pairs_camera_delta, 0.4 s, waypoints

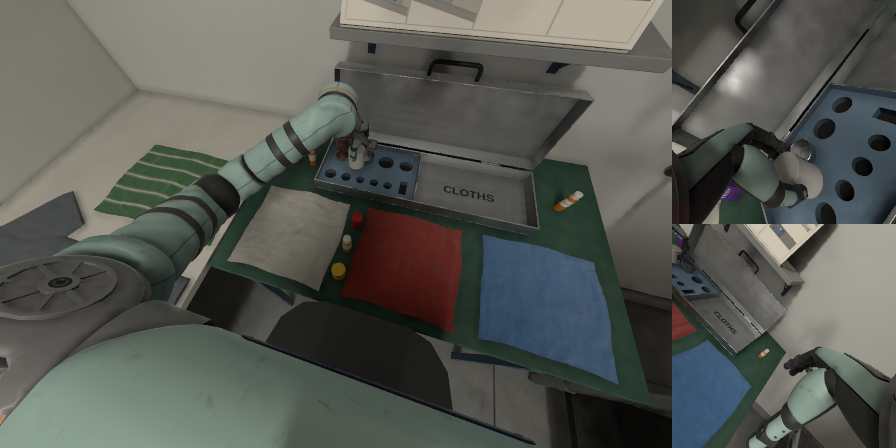R 516 74 184, 4 47 88, 29 -85 44, 81, tips 13 -10 103, 18 89 104, 3 90 105. L 59 -196 604, 3 48 88, -42 80 -42, 38, tips 13 -14 104, 18 -63 105, 3 -64 105. Base. Head 17 54. Camera 541, -4 -47 -88

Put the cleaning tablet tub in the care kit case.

R: position x=+0 y=+0 z=+0 | L: position x=+71 y=-19 z=+9 rotation rx=+0.3 ry=+2.6 rz=+4.0 grip=-15 thumb thumb_x=+0 thumb_y=-12 thumb_z=-2 index index_x=-1 index_y=+8 index_z=-1 middle middle_x=+0 middle_y=+5 middle_z=-1 | base forward=+0 left=+0 turn_left=+0.0 | head pan=-0.1 tilt=+0.0
